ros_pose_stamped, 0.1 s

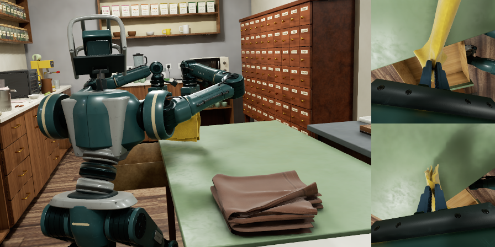R 443 -233 959, 3 -1 -100, -98 17 -3, 9. L 478 -64 959, 2 0 -100, -98 19 -2, 8. Base. Camera -1273 -661 1238, 95 26 -18, 25 -97 -6
right_pose: {position: {x: 0.4428, y: -0.2333, z: 0.9587}, orientation: {x: -0.643, y: 0.766, z: -0.013, w: 0.008}}
right_gripper: {position: 0.0086}
left_pose: {position: {x: 0.4780, y: -0.0635, z: 0.9586}, orientation: {x: -0.638, y: 0.770, z: -0.007, w: 0.007}}
left_gripper: {position: 0.0084}
base: {forward: 0.0000, left: 0.0000, turn_left: 0.000}

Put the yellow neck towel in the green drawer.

right_pose: {position: {x: 0.4378, y: -0.2116, z: 0.9604}, orientation: {x: -0.598, y: 0.801, z: -0.016, w: 0.011}}
right_gripper: {position: 0.0044}
left_pose: {position: {x: 0.4900, y: -0.0463, z: 0.9605}, orientation: {x: -0.596, y: 0.803, z: -0.011, w: 0.013}}
left_gripper: {position: 0.0057}
base: {forward: 0.0000, left: -0.0001, turn_left: 0.000}
